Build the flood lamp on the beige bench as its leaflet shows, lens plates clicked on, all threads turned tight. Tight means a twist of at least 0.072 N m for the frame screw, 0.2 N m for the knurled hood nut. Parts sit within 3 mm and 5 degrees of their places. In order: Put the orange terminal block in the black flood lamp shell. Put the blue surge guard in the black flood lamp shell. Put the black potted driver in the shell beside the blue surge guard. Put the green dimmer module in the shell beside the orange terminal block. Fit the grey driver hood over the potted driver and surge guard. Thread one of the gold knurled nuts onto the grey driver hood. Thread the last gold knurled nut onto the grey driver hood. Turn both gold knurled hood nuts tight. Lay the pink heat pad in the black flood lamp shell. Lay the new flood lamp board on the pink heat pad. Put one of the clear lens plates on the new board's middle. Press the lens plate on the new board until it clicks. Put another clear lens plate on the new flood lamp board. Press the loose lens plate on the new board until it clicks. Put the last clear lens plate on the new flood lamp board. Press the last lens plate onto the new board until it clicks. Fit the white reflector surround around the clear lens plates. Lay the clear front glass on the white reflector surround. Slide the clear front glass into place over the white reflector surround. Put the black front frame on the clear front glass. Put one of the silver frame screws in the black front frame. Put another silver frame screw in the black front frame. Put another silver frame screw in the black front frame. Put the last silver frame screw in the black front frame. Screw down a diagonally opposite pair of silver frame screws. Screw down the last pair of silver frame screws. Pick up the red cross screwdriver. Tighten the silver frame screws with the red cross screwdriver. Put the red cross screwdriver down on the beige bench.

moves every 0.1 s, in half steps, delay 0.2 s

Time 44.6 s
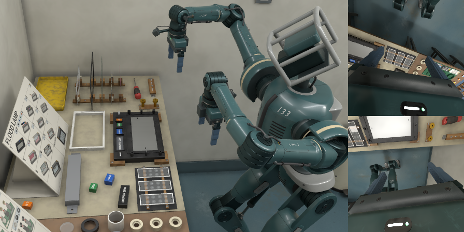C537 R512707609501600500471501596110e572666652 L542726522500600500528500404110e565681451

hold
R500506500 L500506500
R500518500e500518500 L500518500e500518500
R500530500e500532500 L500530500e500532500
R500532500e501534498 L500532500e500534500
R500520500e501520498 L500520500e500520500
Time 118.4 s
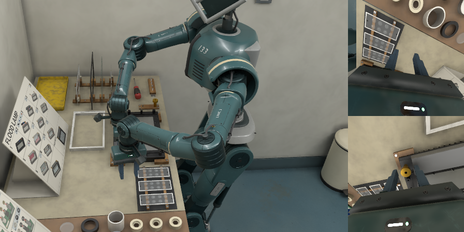C537 R462768545501600500488500599044e469692618 L474756496500600500405500470040e530683450

R526484589 L475516605500522500500
R534498600 L472514607500522500500
R535506604e499488601 L474516609500522500500
R537506605 L474516607499522502500
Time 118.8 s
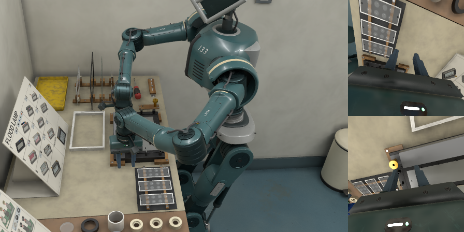C537 R466763560500600500488500599044e466689635 L469759515501600500401501484040e513686459

R535506604500500500500 L475514605499522502500
R537508607 L477514597502520501500
R537508607 L482510578502516501500
R537506607e535488598 L488508553502510501500
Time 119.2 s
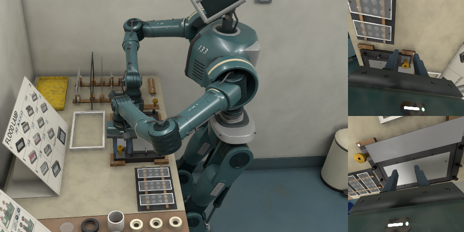C537 R474764581500600500488500599044e469687656 L464762537500600499400500499040e498690474

R535506604e541484595 L493504527
R535506604502500501500e550484595 L497502510500502500500
R535506604
R535506606
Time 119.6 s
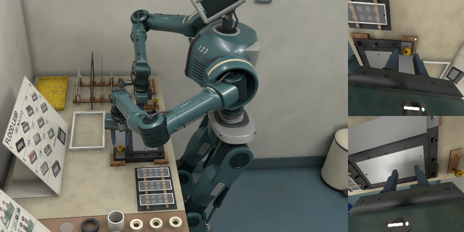C537 R482765606500600500488500599044e477685677 L462764547500600500400500506040e494692480

R535506604
R537506605
R536506602
R531506595
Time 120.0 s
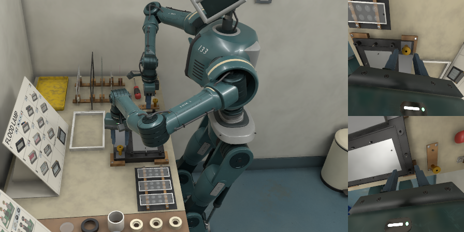C537 R488766625500600500488500599044e495683697 L462764547500600500400500506040e494692480

R526504575
R518502550
R508502525
R501502511
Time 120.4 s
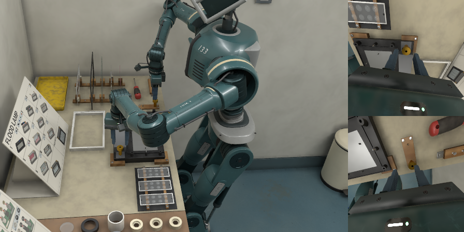C537 R494767643500600500488500599044e515680709 L462763547500600500400500506040e494692480

hold
hold
hold
R498512501 L498510499
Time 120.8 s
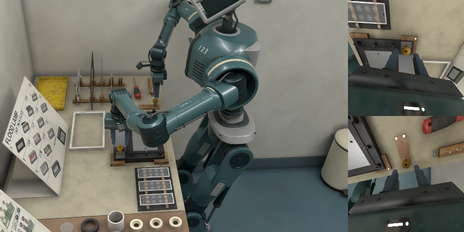C537 R495767645500600500488500599044e517680709 L462764546500600500400500506040e494692480

R497526503 L498522499
R497540503 L499528502
R498546501 L499528502499500502500
R499540502 L500524500
R500528500499500502500 L500520500
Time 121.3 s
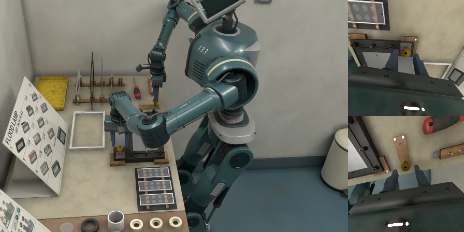C537 R494775645501600500488500599044e513682708 L461768547500600500400500506040e494694481

R500516500 L500512500
hold
hold
R500500500500500500469 L500500500500500500473
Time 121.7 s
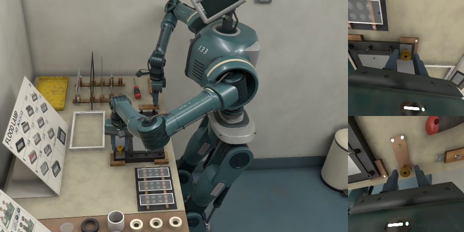C537 R494779645500600500488500599044e512684707 L461771547499600500400500506040e494696481

hold
hold
hold
hold
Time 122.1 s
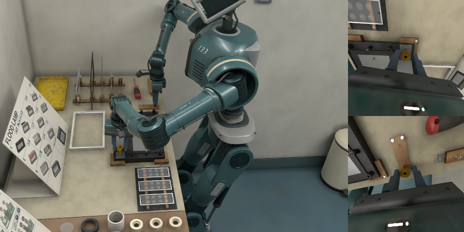C537 R494779645500600500488500599026e512684707 L461771547500600500400500506026e494696481

hold
hold
hold
R499480502
R498460499502496501500
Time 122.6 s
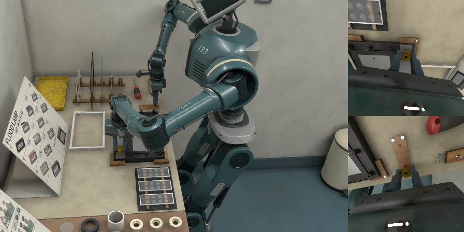C537 R494779645500600499488501599025e512684707 L461771547500600500400500506025e494696481

R493448496502480501500
R485450488500460500500
R475466483500436500500
R469482477502420499500
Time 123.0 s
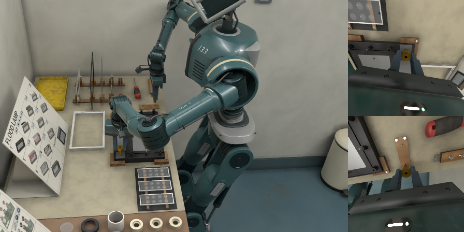C537 R492769644499600500469500595025e514681708 L461771547500600500400500506025e494696481

R465492476502412499500
R463492474500408500500e454490478
R465492476500406500500
R465490476502406501500
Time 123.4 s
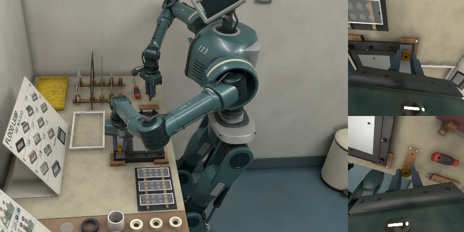C537 R486767639500600500423500564025e506680705 L461771547500600500400500506025e494696481

R465490474502408501500
R463490474500408500500
R465492476500406500500e463486474
R465492476500406500500e463480474
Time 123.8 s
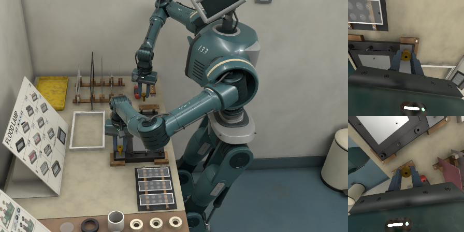C537 R479765634500600500400500503025e498678700 L461771547500600500400500506025e494696481

R465490476502408501500
R465490476502408501500
R465492476500406500500
R465492476500406500500
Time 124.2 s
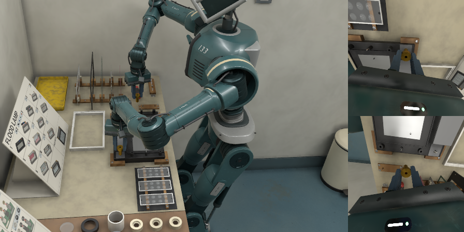C537 R471763629500600501420500440025e491675694 L461771547500600500400500506025e494696482

R465490474499406502500e473486470
R465490474499406502500e473482470 Le498494499
R465490476502406501500e473486468
R465490476502406501500e475490469
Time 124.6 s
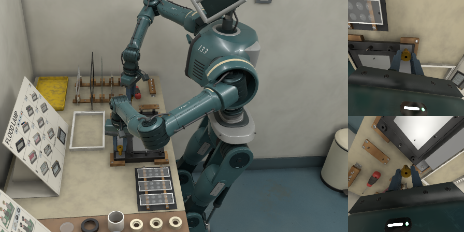C537 R463761624500600500483500401025e485672688 L461771547500600500400500506025e494695481

R465490476500408500500e477488469
R467492477500410500500
R470498480500418500500
R475506483502432501500
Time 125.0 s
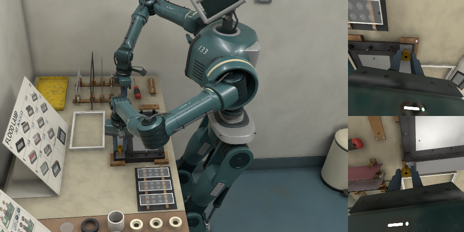C537 R457760619500600500539500408025e480670682 L461771547500600500400500506025e494695482

R484520490500456500500
R493530496500480500500
R498524499499494502500
hold
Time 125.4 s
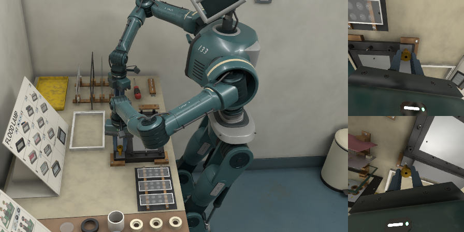C537 R453763617500600500568500427025e478672678 L461771547500600500400500506025e494695482

R500502500
hold
R500500500501500498500
hold
hold
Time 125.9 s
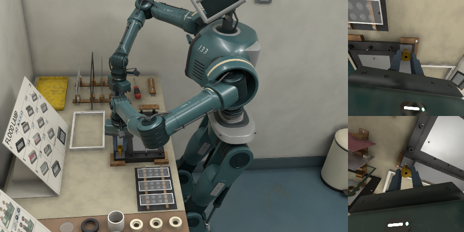C537 R453765617499600500568501427025e477673678 L461771547500600500400500506025e494695482

hold
R498508501501500498500
R496516501
R496518499501500498500
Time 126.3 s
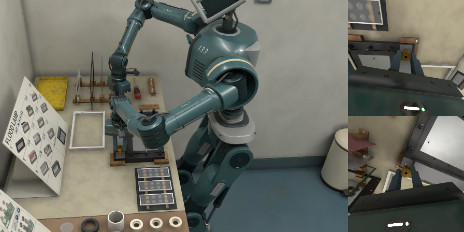C537 R453765617500600500569500427025e477673678 L461771547500600500400500506025e494695482

R498514499
R500512500
R500512500
R500514500
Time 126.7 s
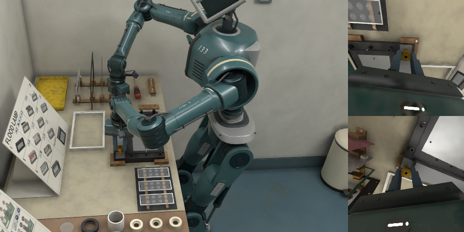C537 R453769617501600501568500427025e476675676 L461771547500600500400500506025e494695482

R500516500
hold
hold
R504516501
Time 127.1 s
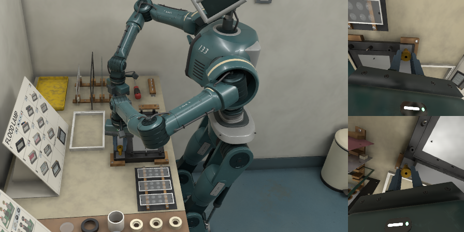C537 R452769616501600501568500427025e476675676 L461771547500600500400500506025e494695482

hold
hold
R506510502
R506504502
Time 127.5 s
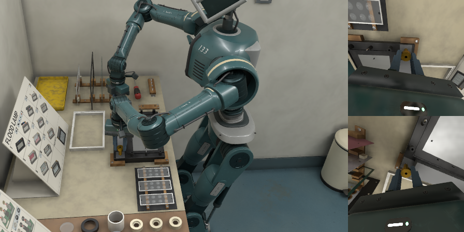C537 R452769616500600501569500427025e476675676 L461771547500600500400500506025e494695482

hold
hold
hold
hold
hold
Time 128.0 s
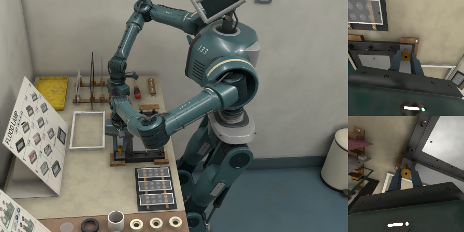C537 R453769616501600500569499427025e476676676 L461771547500600500400500506025e494695482

hold
R501502502
R501504502
R501506502
R499506502
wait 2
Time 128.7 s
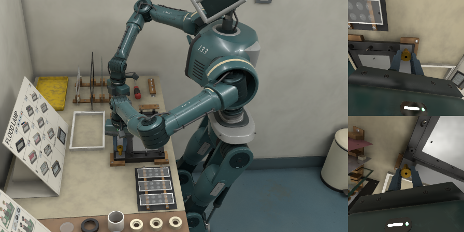C537 R453770616501600500569499427025e476676676 L461771547500600500400500506025e494695482

R501502502
hold
R501504502
R501504502
R499504502
hold
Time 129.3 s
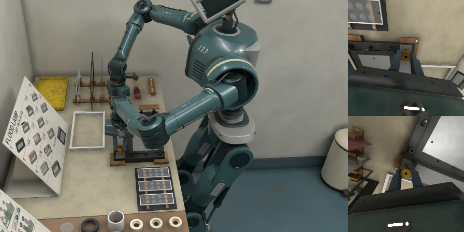C537 R453771616501600500569499427025e476676676 L461771547500600500400500506025e494695482

R499502502
R498502499
R500504500
hold
hold
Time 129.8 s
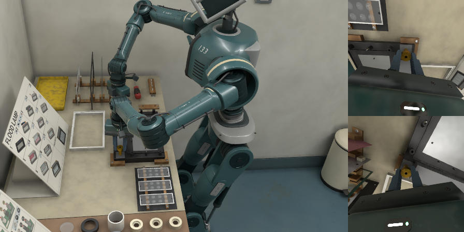C537 R453771616501600500568500427025e476677676 L461771547500600500400500506025e494695482

hold
hold
R499504502
R502504501
R501504498
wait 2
R499504498
R498504499
hold
R498502501
hold
R498504501
R499504504
R501504504
hold
R501504502
R503504503
R505504503
R506504502
R504504499
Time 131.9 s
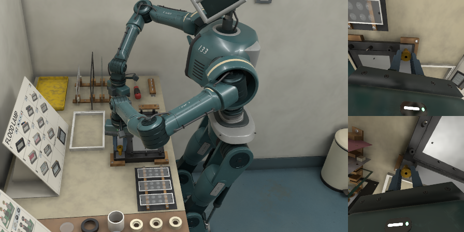C537 R453771617501600500569500427025e476677676 L461771547500600500400500506025e494695482

hold
R507506498
R505504497
R503504495
R502504494
hold
R500504494
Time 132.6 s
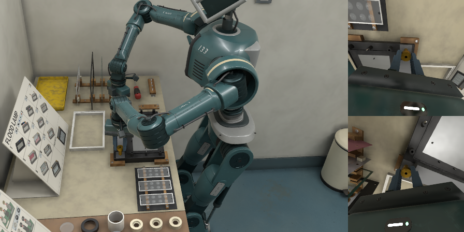C537 R453771617501600501568500427025e476677676 L461771547500600500400500506025e494695482

R498504493
R497504495
R495504497
R497502497
R498502499
R498502501
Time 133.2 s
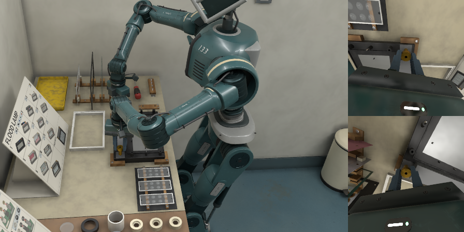C537 R453771617502600501568500427025e476677676 L461771547499600500400499506025e494695482

R499502502
hold
R501504502500502500500
R502504501
hold
R501504502
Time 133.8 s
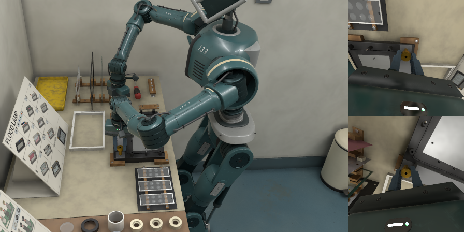C537 R453771617501600501568500427025e476677676 L461771547500600500400500506025e494695482

R501504504
R502504507
R504504507
hold
R504506507
hold
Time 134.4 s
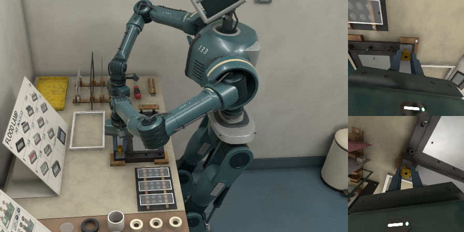C537 R453771616501600500568500427025e476677676 L461771547500600500400500506025e494695482

R503508503
R501508502
R502506501
R500502500
R501500498
R501502498
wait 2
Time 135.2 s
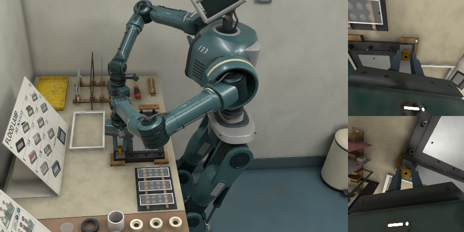C537 R453771617501600501568500427025e476677676 L461771547500600500400500506025e494695482

R501504498
R502504499
R504504499
R507504498
hold
R509504496
R511504497
R509504498
R506504500
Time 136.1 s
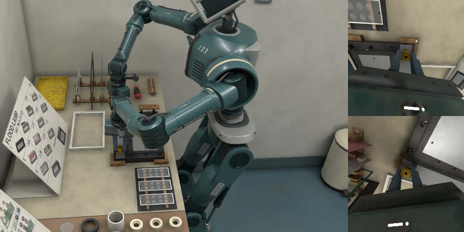C537 R453771617500600501568500426025e476677676 L461771547500600500400500506025e494695482

R504504501
R502502501
R501498502
R499496502
R499498502501500498500
R498500501
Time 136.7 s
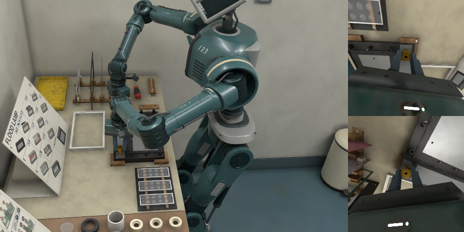C537 R453771617501600501568500427025e476677676 L461771547500600500400500506025e494695482

R498504501
R498506501
R499508502
R499506502
R500506500
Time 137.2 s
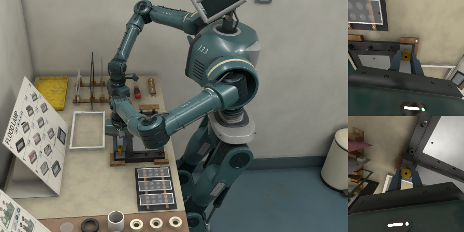C537 R453771617501600501568500427025e476677676 L461771547500600500400500506025e494695482

R500504500
hold
R501504498
R502502494
hold
R500504492
R501504490
R501502488
hold
R500502492498500499500
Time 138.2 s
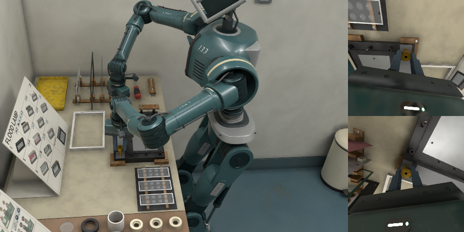C537 R453771617502600502568500426025e476677675 L461771547500600500400500506025e494695482

R502502494
R501502498
R499502502
R501502504
hold
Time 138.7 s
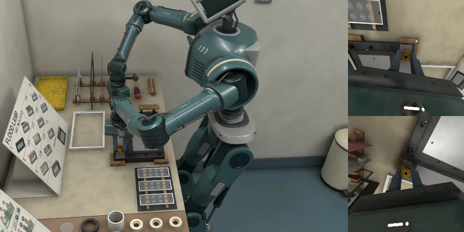C537 R453771617502600502568500426025e476677676 L461771547500600500400500506025e494695482

hold
R501504504
R499504502500502500500
hold
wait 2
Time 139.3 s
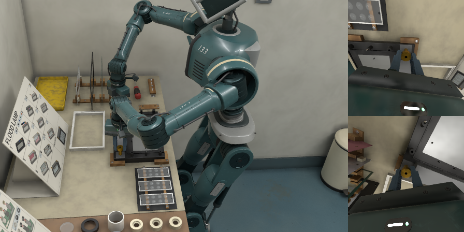C537 R453771617501600501567500426025e476677676 L461771547500600500400500506025e494695482

R496506501
R496504501
R494504500
R492504500
R487504501
R487502501
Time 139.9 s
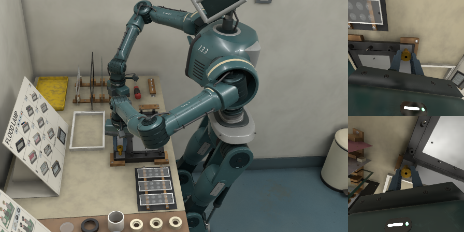C537 R453771617502600501567500426025e476678676 L461771547499600500400500506025e494695482

R490500499
R492498500
R496496501
R498496499
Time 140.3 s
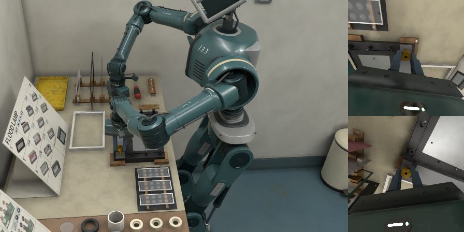C537 R453771617503600501567499426025e476678676 L461771547500600500400500506025e494695482

R500498500
R500502500
R500504500
R500508500
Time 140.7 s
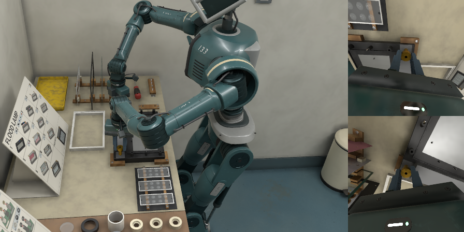C537 R453771616502600501567500426025e476678676 L461771547500600500400500506025e494695482

hold
R500506500
hold
R501504502
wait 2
R499504502
R497504503
R497504505
hold
R496504509
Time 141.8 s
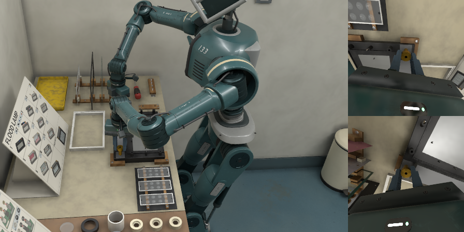C537 R453771616502600501567499426025e476678676 L461771547500600500400500506025e494695482

R493506511
R493504513
R495504511
R496506509
R498506506
R499506502
R502504501
R502506499
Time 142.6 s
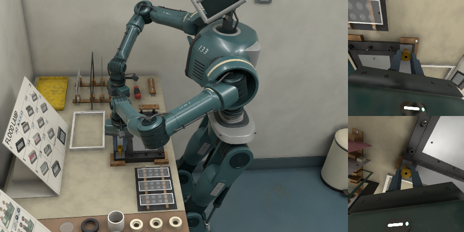C537 R453771616502600500567499426025e476678676 L461771547500600500400500506025e494695482

R505504497
hold
R503504497501498498500
R502504499
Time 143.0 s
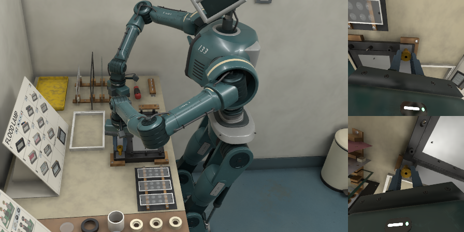C537 R453771616501600501567500426025e476678676 L461771547500600500400500506025e494695482

hold
R504504499
R504504501
R505504503
hold
R507504504
R508506508
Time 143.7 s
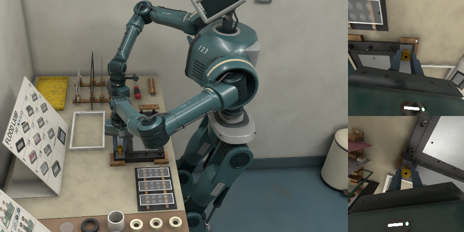C537 R453771616501600501568500426025e476678676 L461771547500600500400500506025e494695482

R510506509
R512506509
R510506509
R509506506
R505508503
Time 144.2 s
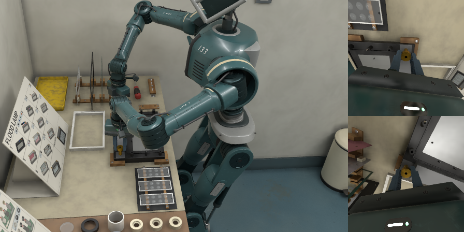C537 R453771616501600500568500426025e477678677 L461771547500600500400500506025e494695482

R503508503
R502508501
R500506500
hold
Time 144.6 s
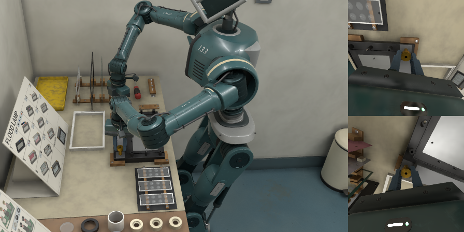C537 R453771617501600501568500426025e477678676 L461771547500600500400500506025e494695482

R499506498
hold
R500504500
R501504498
hold
